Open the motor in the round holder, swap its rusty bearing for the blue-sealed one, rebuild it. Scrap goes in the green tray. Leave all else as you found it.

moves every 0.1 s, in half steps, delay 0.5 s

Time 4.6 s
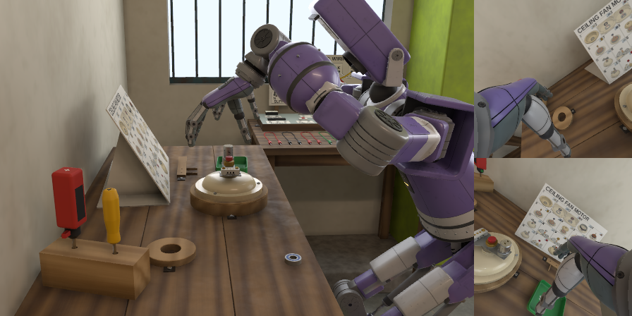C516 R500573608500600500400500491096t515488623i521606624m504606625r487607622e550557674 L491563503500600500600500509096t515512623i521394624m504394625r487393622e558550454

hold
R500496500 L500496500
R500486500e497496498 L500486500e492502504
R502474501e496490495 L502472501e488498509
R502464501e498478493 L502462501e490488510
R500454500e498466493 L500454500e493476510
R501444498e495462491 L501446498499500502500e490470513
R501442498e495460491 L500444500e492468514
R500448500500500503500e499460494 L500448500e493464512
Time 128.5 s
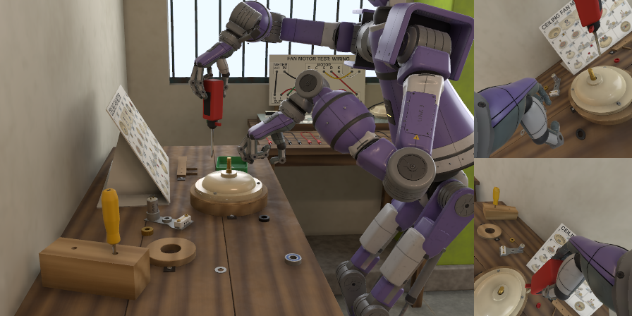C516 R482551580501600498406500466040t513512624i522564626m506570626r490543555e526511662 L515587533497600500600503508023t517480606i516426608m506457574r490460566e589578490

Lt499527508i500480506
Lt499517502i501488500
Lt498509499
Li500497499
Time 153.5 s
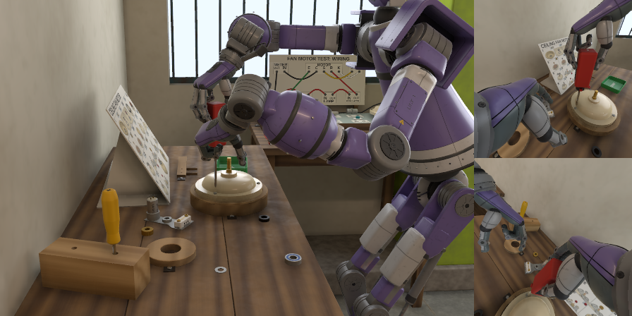C516 R485561546503600494411500455036t515513624i527562625m508567625r490543555e520516635 L493577513521587546591500459047t516496624i515411626m506457574r490460566e571565486

R502516494
R501516496
R501508498
R500504500
R500504500
R500504500
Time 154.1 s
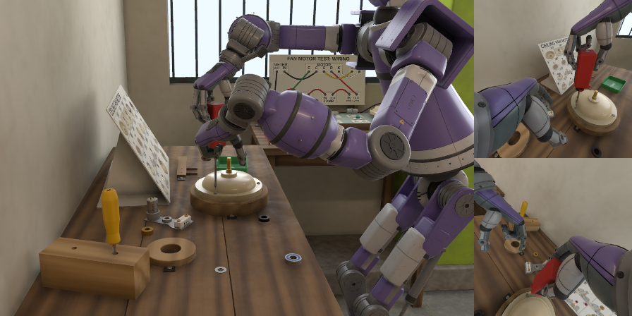C516 R485563545503600494411500455036t516513624i527562625m508567625r490543555e520517634 L493577513521587546591500459047t516496624i515411626m506457574r490460566e571565486

hold
hold
R499504502
hold
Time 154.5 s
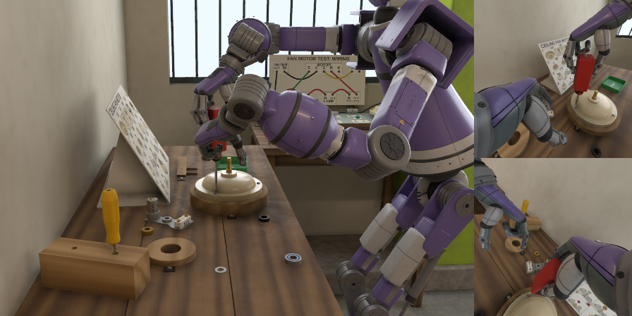C516 R485564545503600494411500455036t516513624i527562625m508567625r490543555e520518634 L493577513521587546591500459047t516496624i515411626m506457574r490460566e571565486

hold
hold
hold
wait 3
Rt505544486
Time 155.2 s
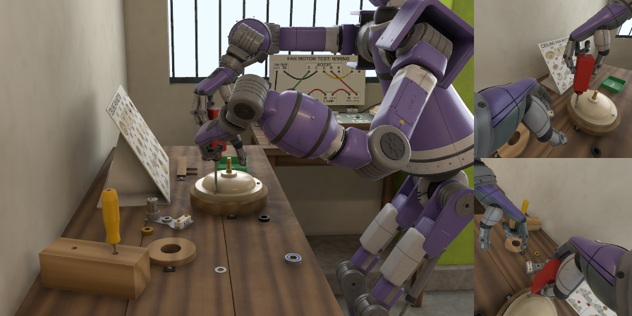C516 R485564545503600494411500455036t516513624i527562625m508566625r490543555e520518634 L493577513521587546591500459047t516496624i515411626m506457574r490460566e571565486

hold
hold
hold
R502494501
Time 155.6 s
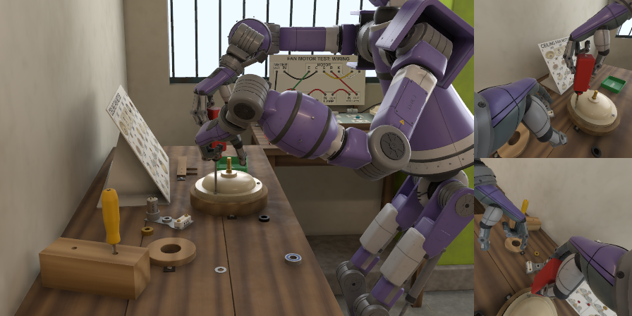C516 R485564545503600494411500455036t516513624i527562625m508566625r490543555e520518634 L493577513521587546591500459047t516496624i515411626m506457574r490460566e571565486

R500488500
R500482500
R501482498
hold
R500494500
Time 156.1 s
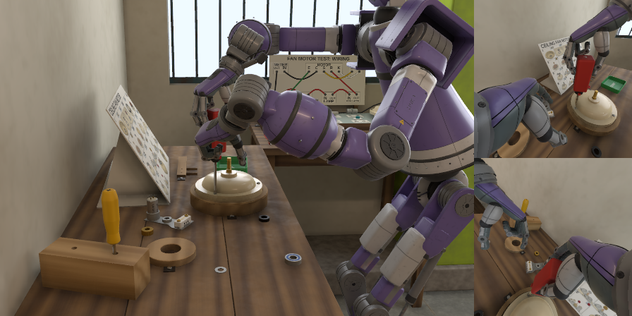C516 R485565545503600494411500455036t516513624i527562625m508566625r490543555e520518634 L493577513521587546591500459047t516496624i515411626m506457574r490460566e571565486

hold
hold
hold
R500504503
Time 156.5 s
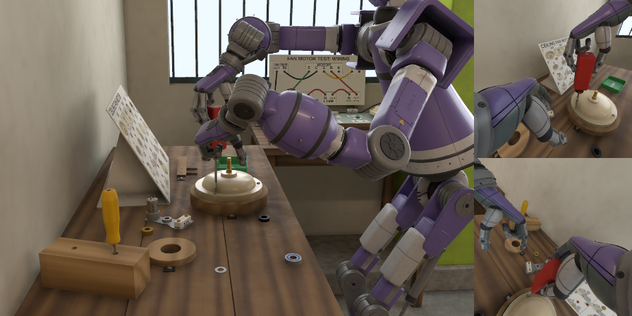C516 R485562545503600494411500455036t516513624i527562625m508566625r490543555e520517634 L493577513521587546591500459047t516496624i515411626m506457574r490460566e571565486

R502508504
R502510504
R502506501
R500504500
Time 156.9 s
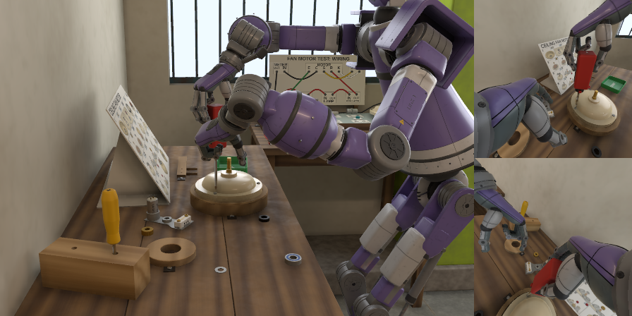C516 R485562545503600494411500455036t516513624i527562625m508566625r490543555e520517634 L493577513521587546591500459047t516496624i515411626m506457574r490460566e571565486

R500504500
R500504500
hold
R500506500
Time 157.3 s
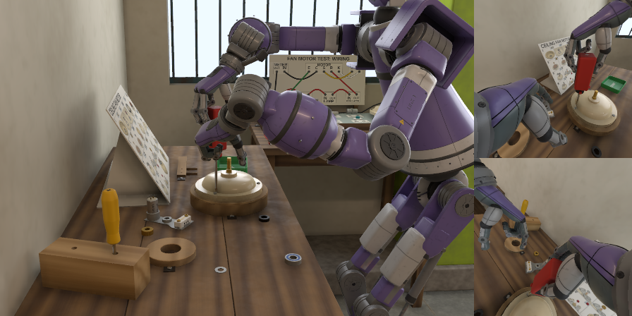C516 R485564546503600494411500455036t516513624i527562625m508566625r490543555e520518635 L493577513521587546591500459047t516496624i515411626m506457574r490460566e571565486

hold
hold
hold
hold
hold
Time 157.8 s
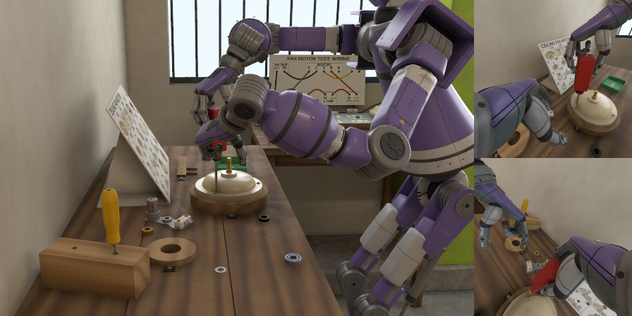C516 R485564546503600494411500455036t517513624i527562625m508566625r490543555e520518635 L493577513521587546591500459047t516496624i515411626m506457574r490460566e571565486

hold
hold
hold
hold
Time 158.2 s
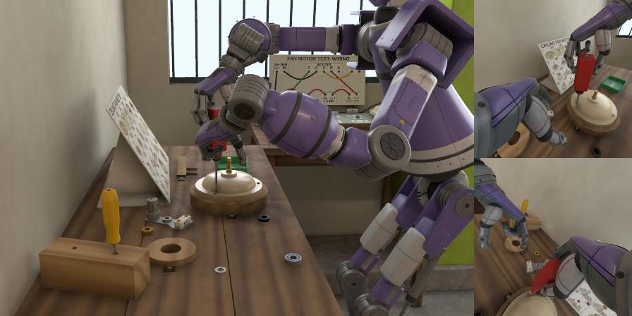C516 R485564546503600494411500455036t517513624i527562625m508566624r490543555e520518635 L493577513521587546591500459047t516496624i515411626m506457574r490460566e571565486

hold
Rt502544486m498482491
hold
R500504500
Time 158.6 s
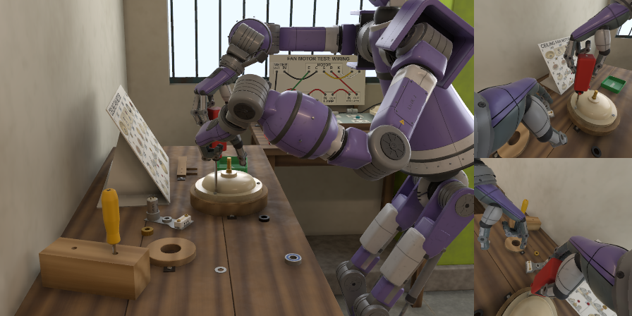C516 R485564546503600494411500455036t517513624i527562625m508566624r490543555e520518635 L493577513521587546591500459047t516496624i515411626m506457574r490460566e571565486

R500498500
R500492500
R500486500
R500482500
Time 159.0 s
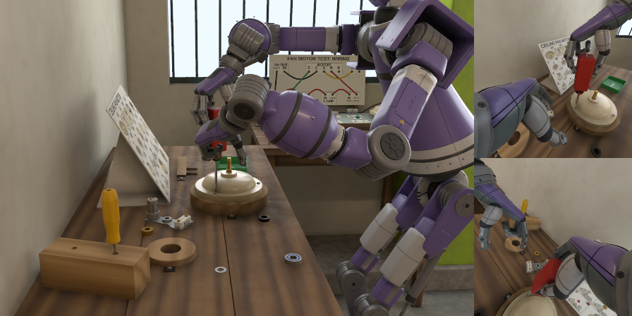C516 R485564546503600494411500455036t517513624i527562625m508566624r490543555e520518635 L493577513521587546591500459047t516496624i515411626m506457574r490460566e571565486

hold
hold
hold
hold
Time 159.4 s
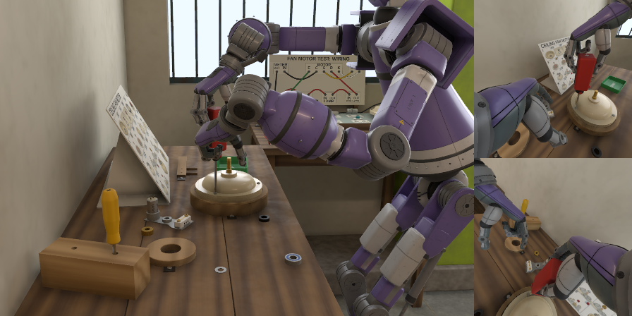C516 R485563546503600494411500455036t516513624i527562625m508566624r490543555e520518635 L493577513521587546591500459047t516496624i515411626m506457574r490460566e571565486

hold
R501504498
R502508497
R502508497
R501506498
R500504500
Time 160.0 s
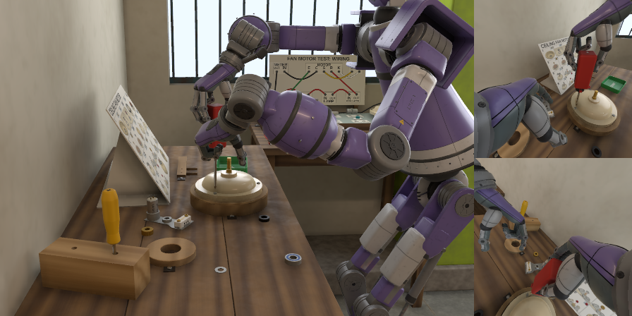C516 R485562546503600494411500455036t516513624i527562625m508566624r490543555e520517635 L493577513521587546591500459047t516496624i515411626m506457574r490460566e571565486

R500504500
R500504500
R500504500
hold
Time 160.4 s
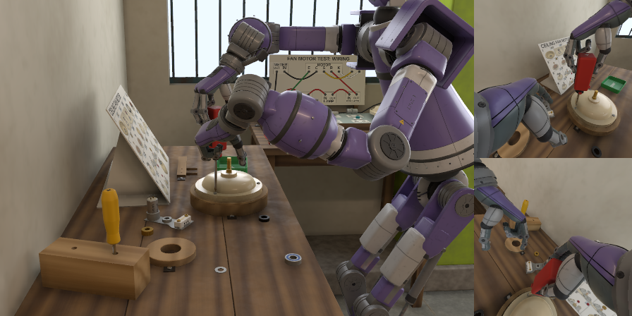C516 R486564545503600494411500455036t516513624i527562625m508566624r490543555e520518634 L493577513521587546591500459047t516496624i515411626m506457574r490460566e571565486

hold
hold
R500506500
R500512500
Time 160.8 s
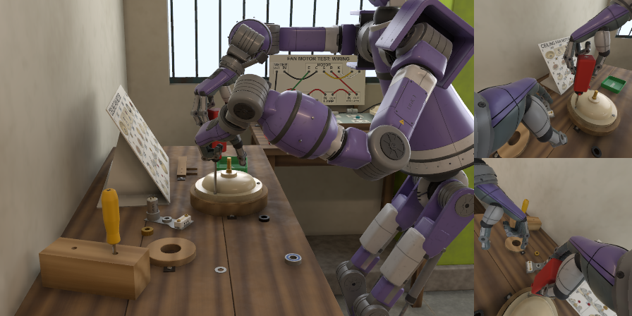C516 R486565545503600494411500455036t516513624i527562625m508566624r490543555e520518634 L493577513521587546591500459047t516496624i515411626m506457574r490460566e571565486

R502516501
R500522503
hold
hold
R499520502501500498500m498483493
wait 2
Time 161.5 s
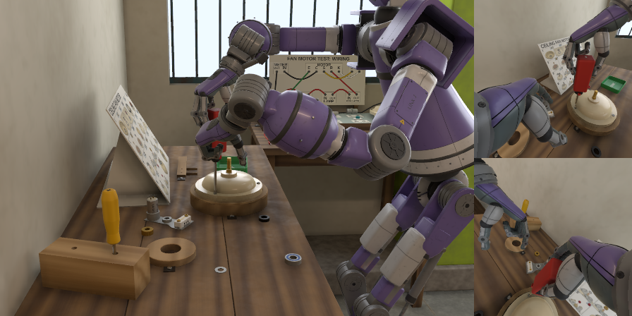C516 R486565545503600493411500455036t516513624i527562625m508566624r490543555e520519634 L493577513521587546591500459047t516496624i515411626m506457574r490460566e571565486

hold
hold
hold
hold
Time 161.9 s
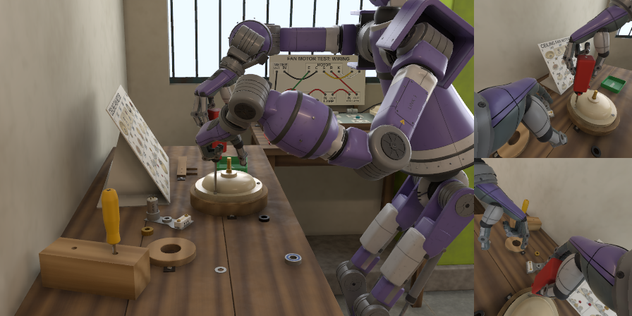C516 R486565545503600493411500455036t516513624i527562625m507566624r490543555e520519634 L493577513521587546591500459047t516496624i515411626m506457574r490460566e571565486

hold
R499520502
hold
hold
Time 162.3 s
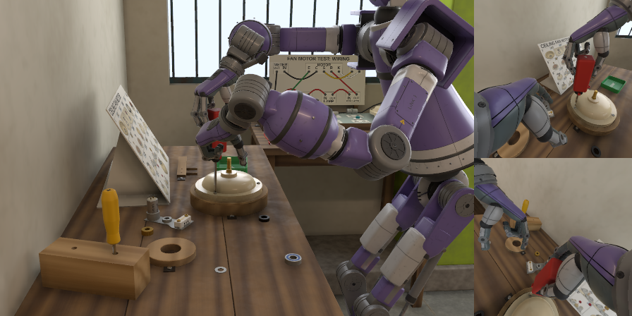C516 R486565545503600493411500455036t516513624i527562625m507566624r490543555e520519634 L493577513521587546591500459047t516496624i515411626m506457574r490460566e571565486

R500520503
hold
hold
hold
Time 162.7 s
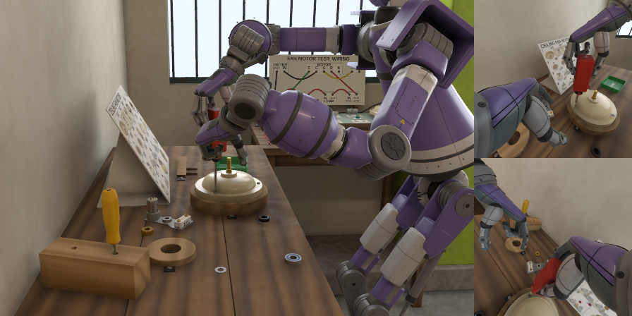C516 R486565545503600493411500455036t516513624i527562625m507566624r490543555e520519634 L493577513521587546591500459047t516496624i515411626m506457574r490460566e571565486

R499520502
hold
R500520503
R499520504
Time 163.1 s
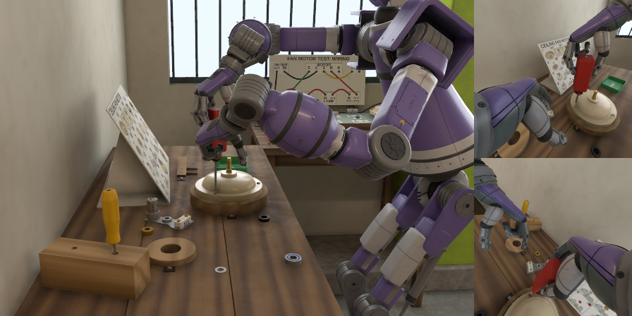C516 R486565545503600493411500455036t516513624i527562625m507566624r490543555e520519634 L493577513521587546591500459047t516496624i515411626m506457574r490460566e571565486

hold
R499520502
hold
R499520502
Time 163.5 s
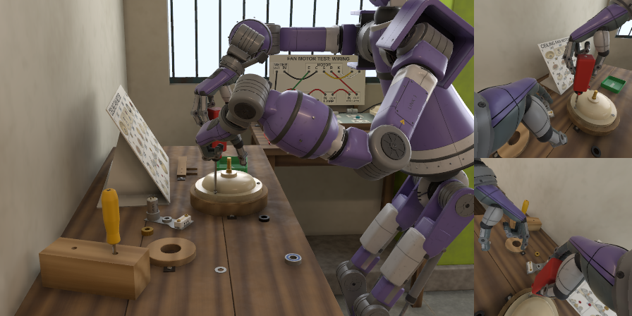C516 R486564545503600493411500455036t516513624i527562625m507566624r490543555e520519634 L493577513521587546591500459047t516496624i515411626m506457574r490460566e571565486

hold
hold
R500520503
hold
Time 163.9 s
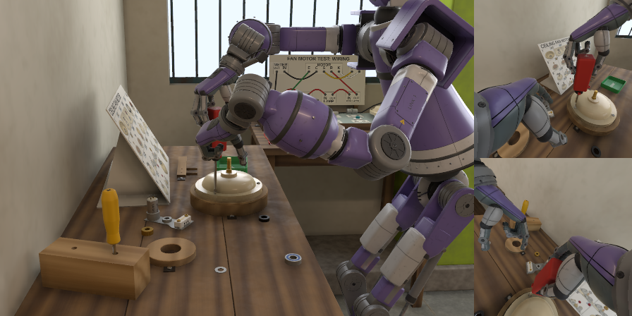C516 R486564545503600493411500455036t516513624i527562625m507566624r490543555e520518634 L493577513521587546591500459047t516496624i515411626m506457574r490460566e571565486

hold
R499514502
R499508502
R499502502
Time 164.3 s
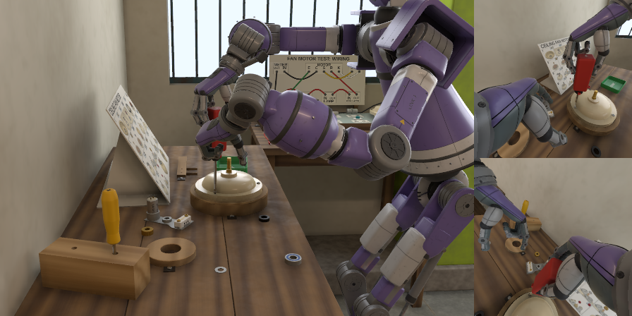C516 R486564545503600493411500455036t516513624i527562625m507566624r490543555e520518634 L493577513521587546591500459047t516496624i515411626m506457574r490460566e571565486

R500498503
R502496501
R500492500
R501488498
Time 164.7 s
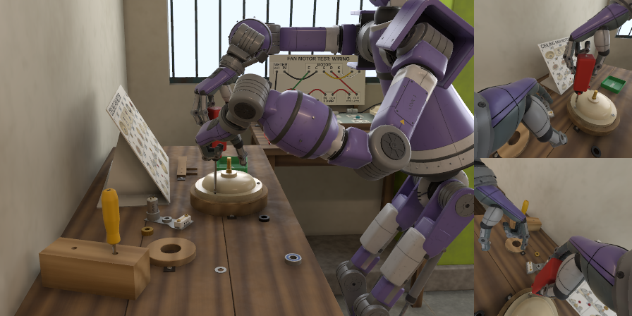C516 R485564545503600493411500455036t516513624i527562625m507566624r490543555e520518634 L493577513521587546591500459047t516496624i515411626m506457574r490460566e571565486

R500482500
R503464502
R510442507
R534442524
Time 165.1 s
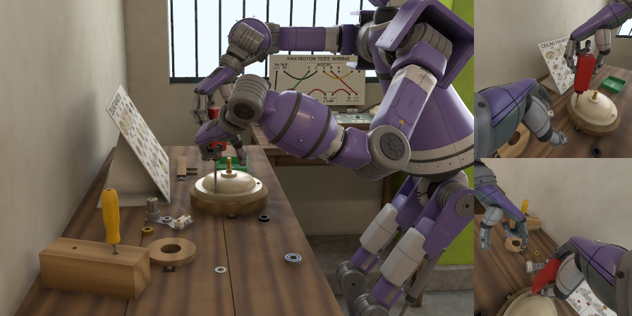C516 R485564545503600494411500455036t515513624i527562625m507567624r490543555e520518634 L493577513521587546591500459047t516496624i515411626m506457574r490460566e571565486

R560456544
R576478556
R582494561500500497500
R580514557
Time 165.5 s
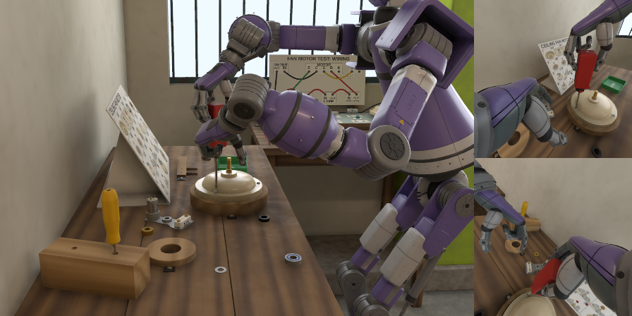C516 R486558546503600494411500455036t515513624i527562625m507567625r490543555e520514635 L493577513521587546591500459047t516496624i515411626m506457574r490460566e571565486

R574532552t505544486m498481491
R557546541
R541550529
R521534516
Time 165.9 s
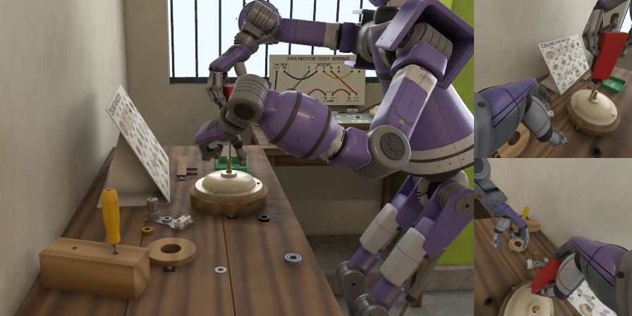C516 R498551555503600493411500455036t515513624i527562625m507567625r490543555e521511646 L493577513521587546591500459047t516496624i515411626m506457574r490460566e571565486

hold
R500502500
hold
hold
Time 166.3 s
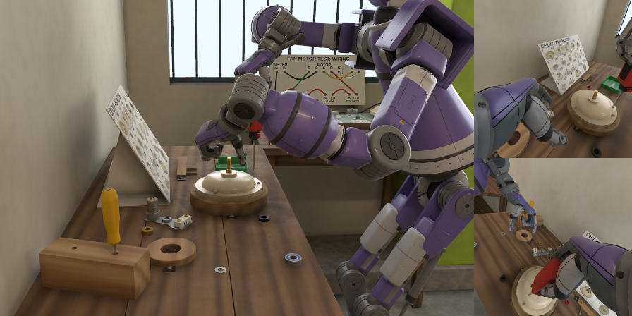C516 R513559565504600493411500455036t515513624i527562625m507567625r490543555e523515655 L493577513521587546591500459047t516496624i515411626m506457574r490460566e571565486

R500498500
hold
hold
R498506499
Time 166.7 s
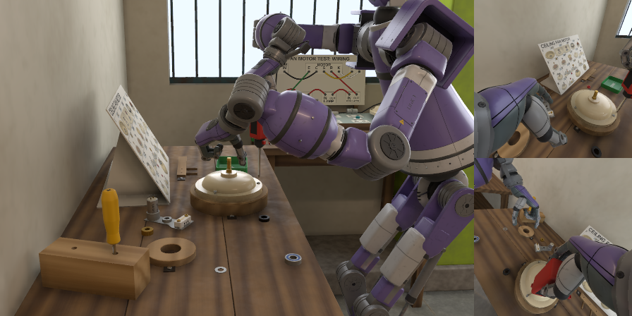C516 R514561566504600493411501455036t516513624i527562625m507567625r490543555e523516656 L493577513521587546591500459047t516496624i515411626m506457574r490460566e571565486

R497516498
R498516499e500504500
R500510500e500500500
R500504500e500500503
R500504500e500502500
R500502500e500502500
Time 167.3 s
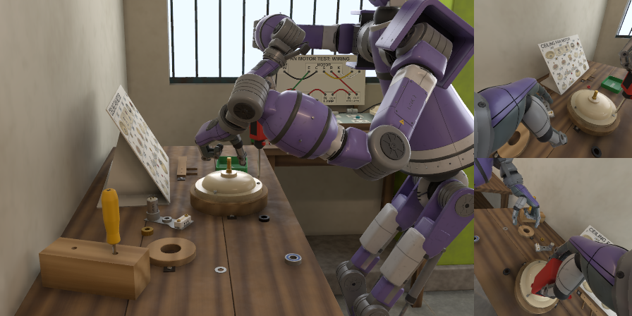C516 R513563565504600493411501455036t516513624i527562625m507567625r490543555e523517655 L493577513521587546591500459047t516496624i515411626m506457574r490460566e571565486

R500504500e500502500
hold
hold
hold
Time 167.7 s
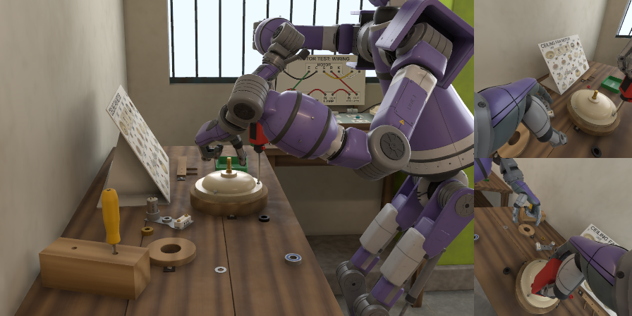C516 R513564565504600493411501455036t516513624i527562625m507567625r490543555e523517655 L493577513521587546591500459047t516496624i515411626m506457574r490460566e571565486

R500506500
R500510500
R502516501
R502520501500500500500
R499520502
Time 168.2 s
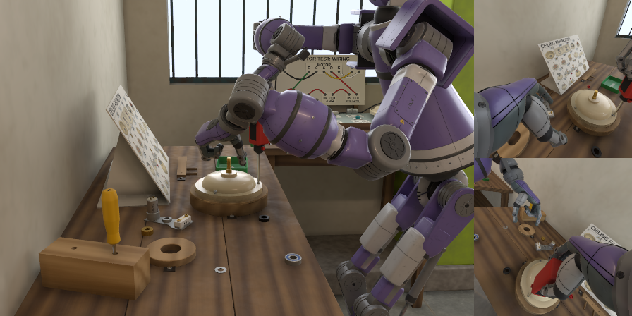C516 R513565565504600493411501455036t516513624i527562625m507567625r490543555e523517655 L493577513521587546591500459047t516496624i515411626m506457574r490460566e571565486

hold
Rt502544486i494479492m499483493
hold
hold
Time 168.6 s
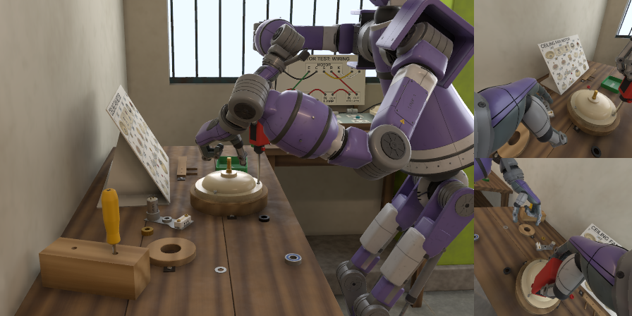C516 R513565565504600493411500455036t517513624i527562625m507566624r490543555e523518655 L493577513521587546591500459047t516496624i515411626m506457574r490460566e571565486

R500520503
hold
hold
R500520503
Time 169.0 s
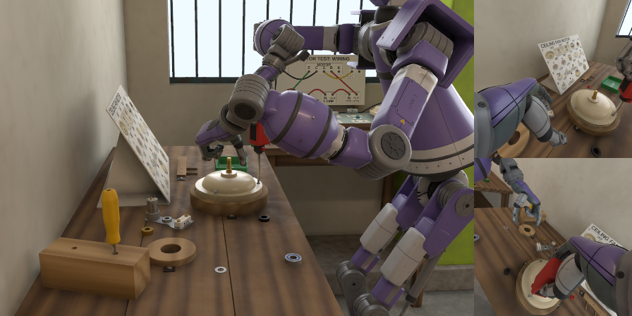C516 R513565565504600492411500455036t518513624i525563625m507566624r490543555e523518655 L493577513521587546591500459047t516496624i515411626m506457574r490460566e571565486

hold
R500520503
hold
R500520503
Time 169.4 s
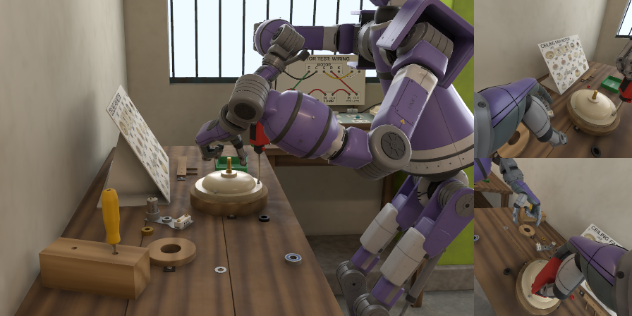C516 R513565565504600492411500455036t518513624i525563625m507566624r490543555e523518655 L493577513521587546591500459047t516496624i515411626m506457574r490460566e571565486

hold
R500520503
hold
R500518503
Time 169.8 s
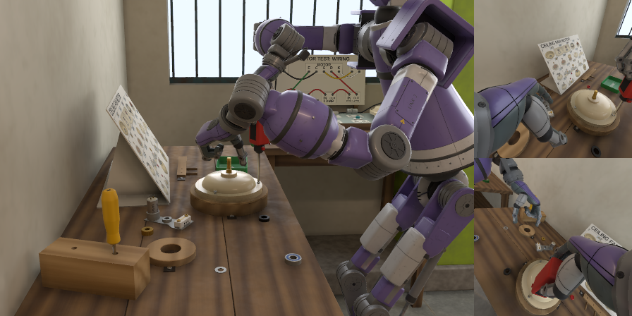C516 R513565565504600492411500455036t518513624i525563625m507566624r490543555e523518655 L493577513521587546591500459047t516496624i515411626m506457574r490460566e571565486

hold
hold
hold
hold
